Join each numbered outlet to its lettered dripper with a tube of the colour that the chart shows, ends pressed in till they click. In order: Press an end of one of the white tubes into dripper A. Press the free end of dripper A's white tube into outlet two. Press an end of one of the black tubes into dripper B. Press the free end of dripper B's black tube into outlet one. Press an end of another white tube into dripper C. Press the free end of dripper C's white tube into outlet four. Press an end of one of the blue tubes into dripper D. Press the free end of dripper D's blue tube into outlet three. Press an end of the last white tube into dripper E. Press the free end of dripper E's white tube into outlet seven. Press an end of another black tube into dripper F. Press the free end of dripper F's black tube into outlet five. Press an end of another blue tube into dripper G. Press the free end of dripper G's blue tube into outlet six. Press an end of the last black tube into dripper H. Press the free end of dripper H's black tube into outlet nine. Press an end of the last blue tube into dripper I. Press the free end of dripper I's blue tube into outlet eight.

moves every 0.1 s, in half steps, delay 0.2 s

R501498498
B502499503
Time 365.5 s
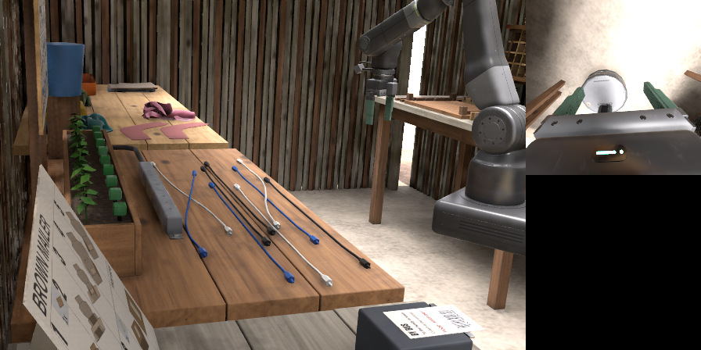C515 R592582726500600500561500579110e627467661

B506497510
R500500500 B513494520
B520490530
B527487540
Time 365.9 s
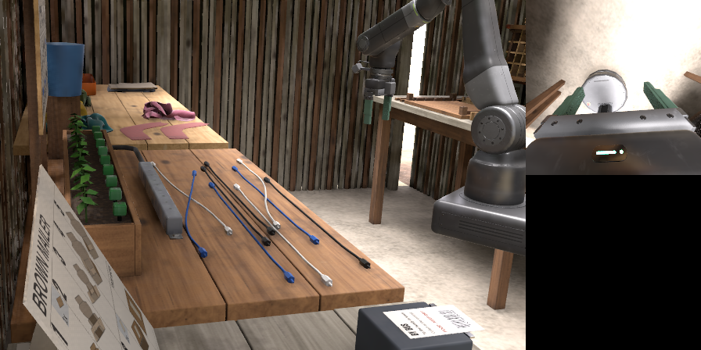C515 R588582726500600500559500581110e624467663

B533485548
B538483556
B543482564
B547480570
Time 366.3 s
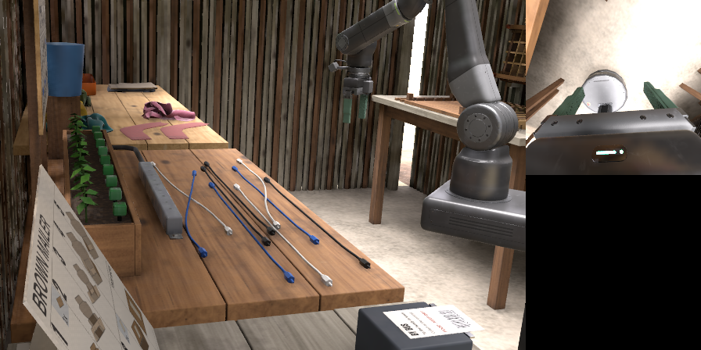C515 R567582728500600500547500588110e612467670

B550479574
B553478578
B555477581
B555477582
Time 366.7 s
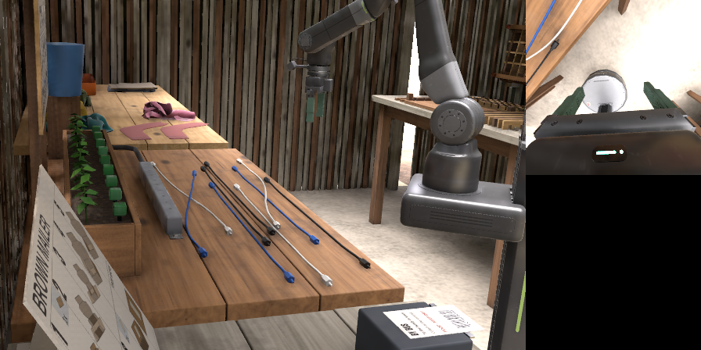C515 R534582724500600500527500596110e590467676

B555477581
B554477580
B552478577
B549479573
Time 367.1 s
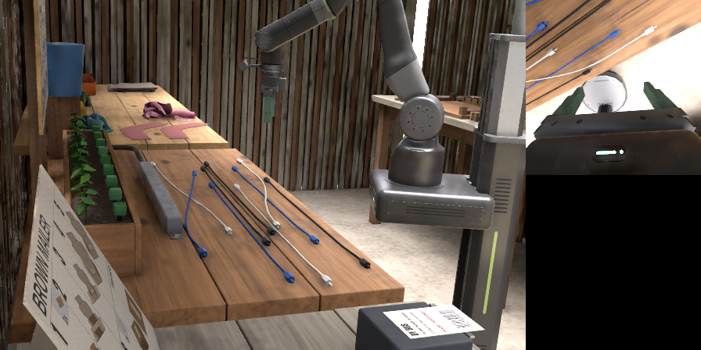C515 R496582709500600500500500600110e566467679

B546481568
B541482562
B536484554
R504498499 B530486545
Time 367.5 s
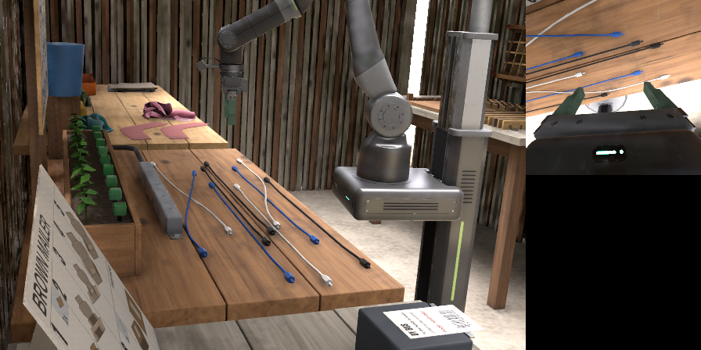C515 R474582694500600500482500598110e545467676

B524489536
B518492527
B511495517
hold
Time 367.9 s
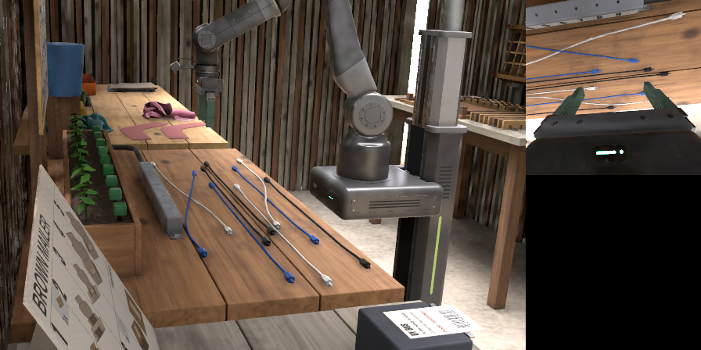C515 R461582682500600500471500596110e534467672

hold
hold
hold
hold
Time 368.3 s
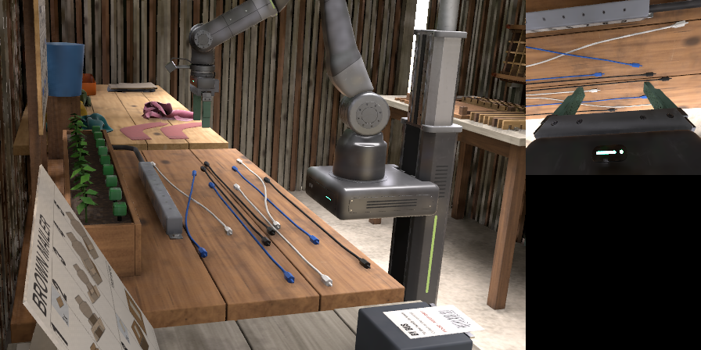C515 R460582681500600500470500595110e533467672

R502498500
hold
Re506508501
Re511514502
Re515516501
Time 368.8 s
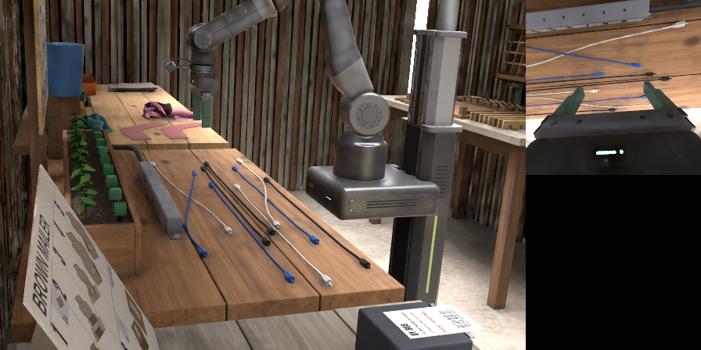C515 R460582681500600500470500595110e533467672

R502496500e515518501
Re517522502
Re519526502
Re519528502
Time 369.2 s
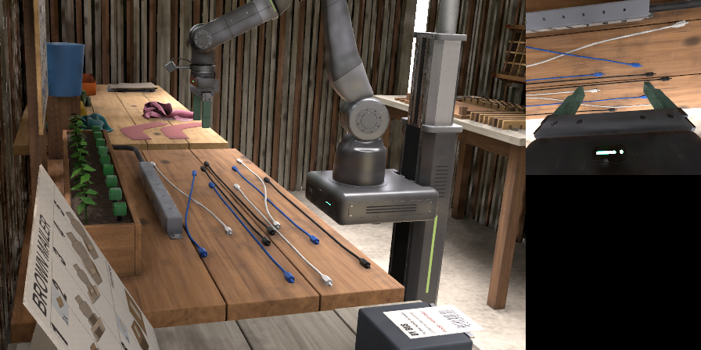C515 R460582681500600500470500595110e537471672

Re519532502
Re521534501
Re521536501
Re519536502
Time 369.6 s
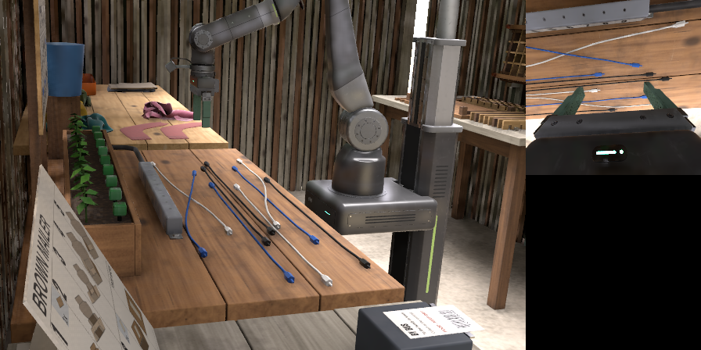C515 R460582681500600500470500595110e541478673

Re519536502
Re517536502
Re515536503
Re515536501
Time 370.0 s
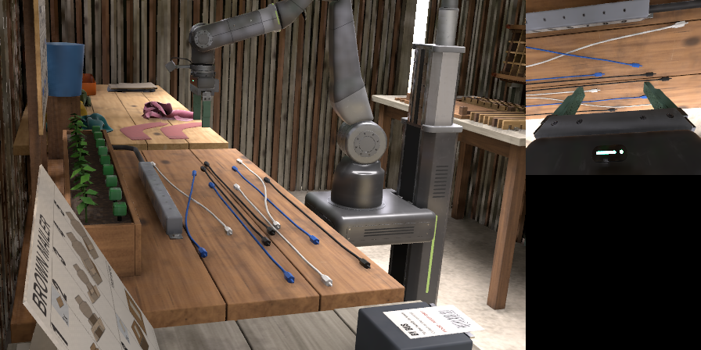C515 R460582681500600500470500595110e545486673

Re515538501
Re513540501
Re513540501
Re511540502
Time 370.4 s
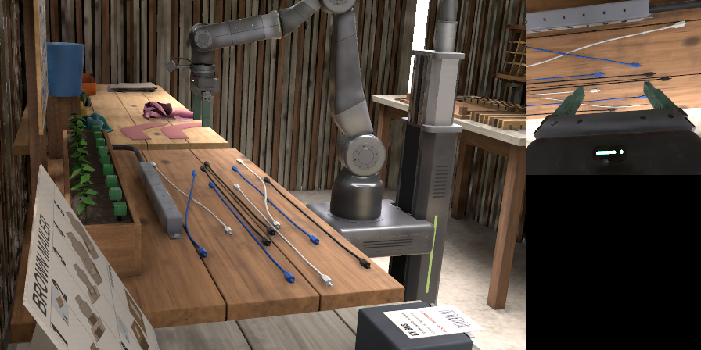C515 R460582681500600500470500595110e548494673

Re511536502
Re506530501
Re504524501
R502502500e502518500
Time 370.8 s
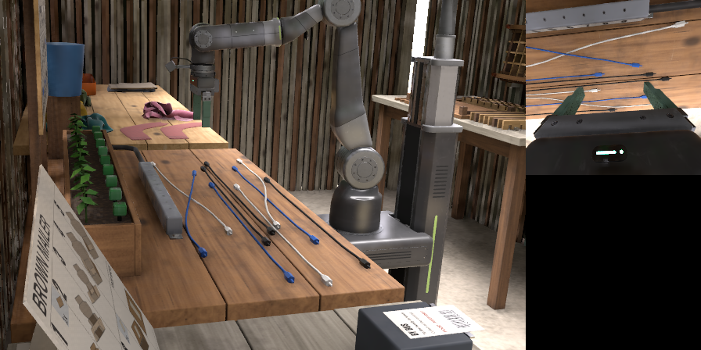C515 R460582681500600500470500595110e550502674

Re502514500
hold
hold
hold
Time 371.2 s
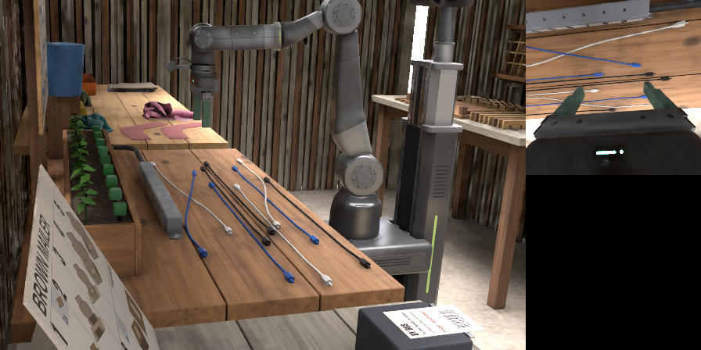C515 R460582681500600500470500595110e551505674

hold
R510502516501490496500
R522502532504478491500
R534506548507466484500
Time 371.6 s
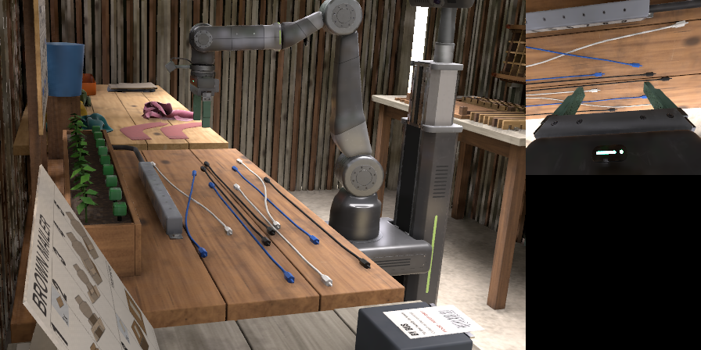C515 R462582683502600501465500594110e551505674

R542510556510458481474
R546516567514450480500
R550520575518444479460
R551524577522442479460
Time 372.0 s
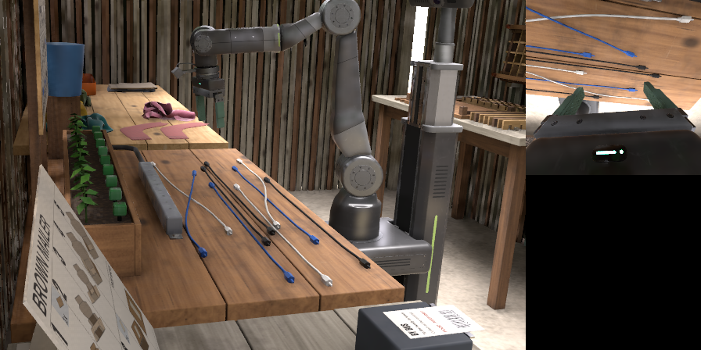C515 R469584694512599509441500580110e551505675

R549526577524442480460
R546530575527440483466
R544534576528440487500
R540538575528442489500
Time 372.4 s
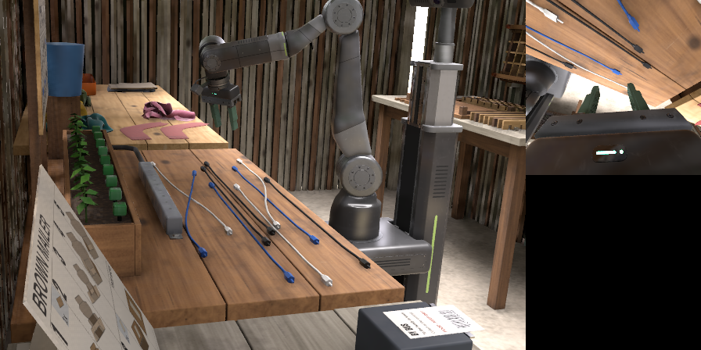C515 R480591712517592535410500543036e554504676

R536540574529442493500
R531546571530440497500
R526548566531440501500
R517550556527446502500
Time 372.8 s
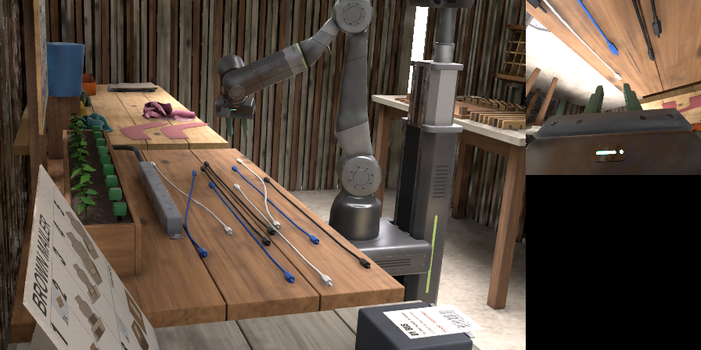C515 R488601728501582558400500501036e561503676

R508548545524452505500
R503540530517464504500
R500532516511476504500
R498524509505488503500
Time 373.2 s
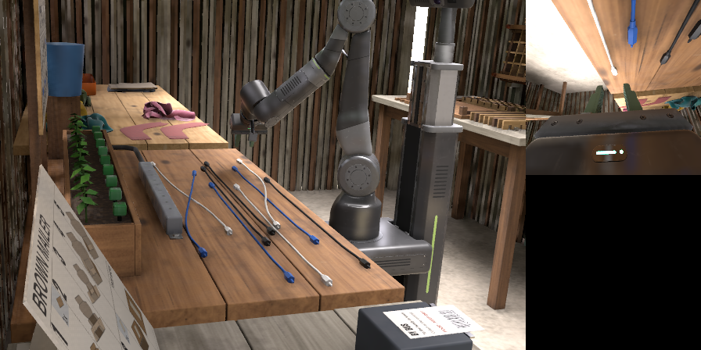C515 R490609737482572567404501473036e561503678

R499520506
R499512502
hold
hold
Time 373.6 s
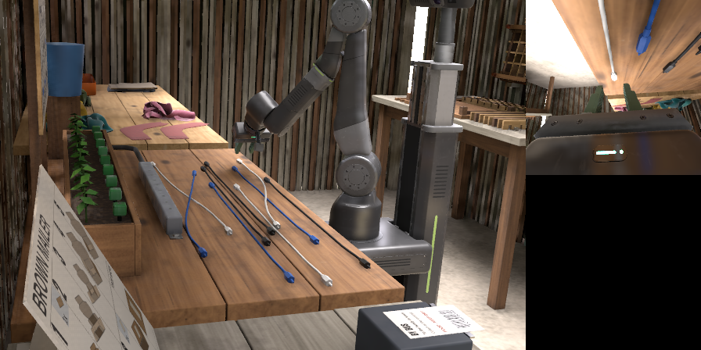C515 R489613738477571567405500468036e558503680

hold
hold
R496504511500498500486
R491512525
R487522532500498500500
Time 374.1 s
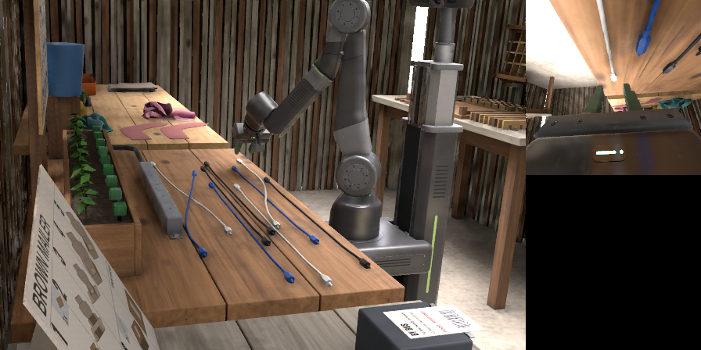C515 R489614739477571567406500467036e558503680

R486530530498496500500
R493532522
R497528513
R499520504
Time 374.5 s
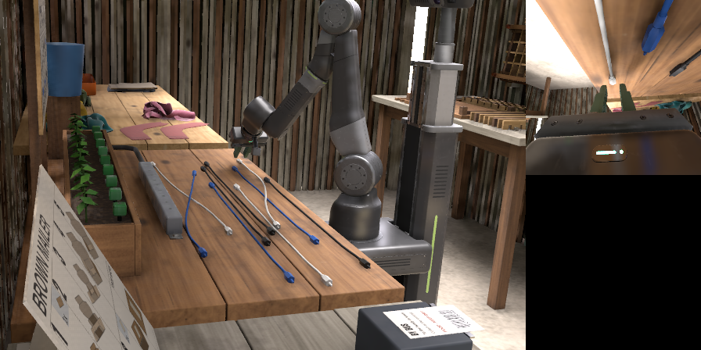C515 R486619745476571566406500465022e550505685

R500510500
R500504500
hold
hold
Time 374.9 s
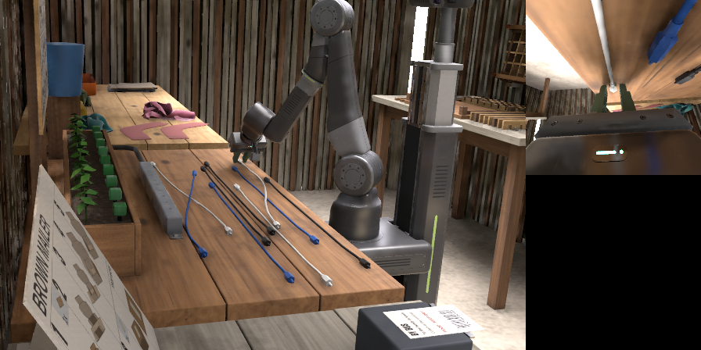C515 R486622746475571566406500465022e547506687

R501498498500500502478
hold
hold
hold
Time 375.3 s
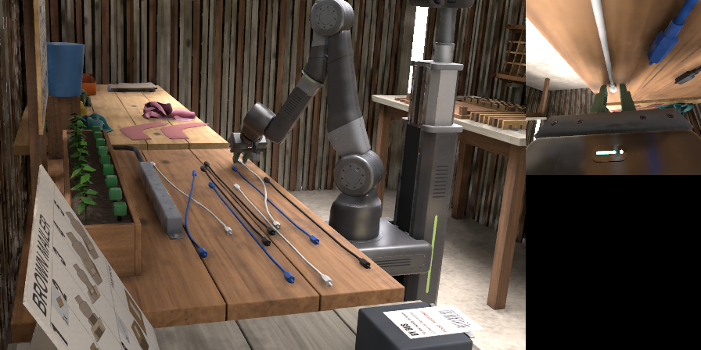C515 R486622746475571566406499465014e547506688

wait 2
R500484498
R499466496500500498500
R500452490495504497500
R499444480491506496500
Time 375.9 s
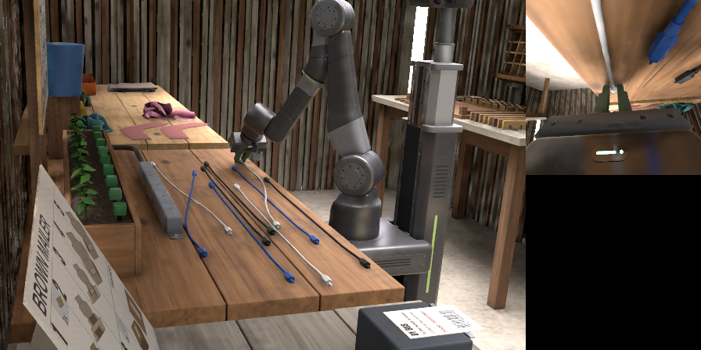C515 R486620746475571566406499465014e550505685

R497434462487508495500
R495428442482512494500
R492432420478512493500
R488436404476512493500
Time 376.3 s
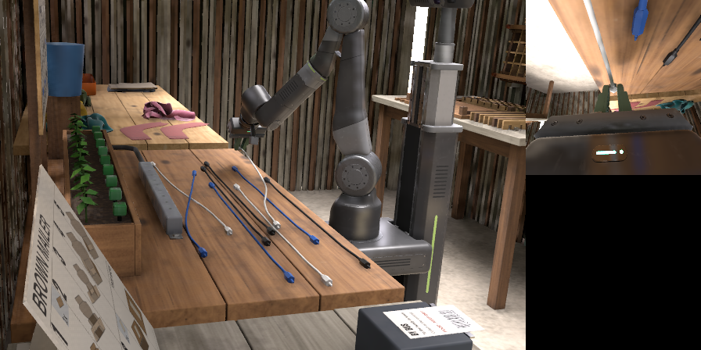C515 R485607740480577561405499470014e562503678

R486444394476514493500
R482450389474514494500
R482458385474514494500
R482464385474514494500
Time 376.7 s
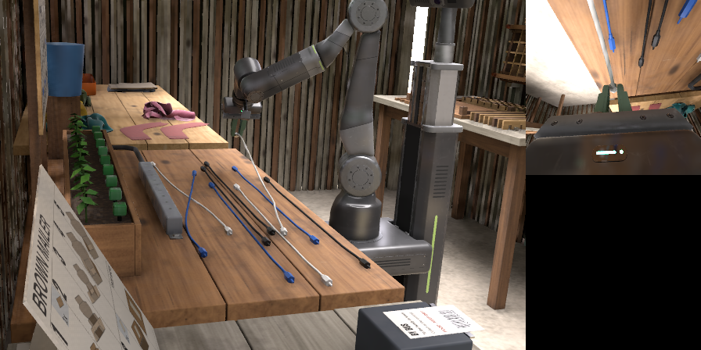C515 R483594719488587549402499479014e570502676

R482468385474514496500
R481472383474514496500
R481476381474514496500
R478478378475514498500
